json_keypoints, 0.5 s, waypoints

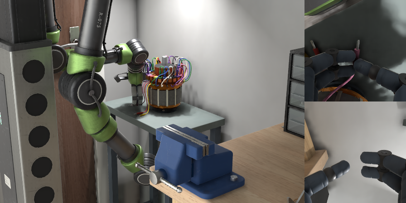R 391 -283 -1, 100 7 0, -7 100 1, 14, tips 0 -16 130, 12 15 131, -12 15 131. L 446 238 15, -4 -10 -99, 46 88 -10, 0, tips 0 7 129, 12 -8 132, -12 -7 131. Base. Camera -619 -1354 672, 55 77 -32, 81 -59 -1
{"right": {"points": [271.2, -290.9, -1.3, 392.0, -300.2, -1.6, 389.8, -265.8, -1.4], "thumb": [0.0, -16.3, 129.9], "index": [11.5, 15.4, 130.7], "middle": [-11.5, 15.1, 130.6]}, "left": {"points": [450.6, 249.8, 134.6, 450.3, 247.1, 14.2, 441.1, 229.5, 16.2], "thumb": [0.0, 6.9, 128.7], "index": [11.5, -8.4, 131.7], "middle": [-11.5, -6.6, 130.7]}, "base": [0.0, 0.0, 0.000]}

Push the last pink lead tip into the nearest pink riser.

{"right": {"points": [270.7, -291.0, -1.1, 391.6, -300.7, -1.4, 389.3, -265.4, -1.3], "thumb": [0.0, -16.2, 130.0], "index": [11.5, 15.3, 130.8], "middle": [-11.5, 16.1, 130.9]}, "left": {"points": [412.2, 239.8, 149.3, 423.6, 235.6, 29.5, 414.2, 218.0, 30.9], "thumb": [0.0, -1.2, 123.5], "index": [11.5, 0.0, 126.7], "middle": [-11.5, -0.5, 126.7]}, "base": [-0.1, -0.1, 0.000]}
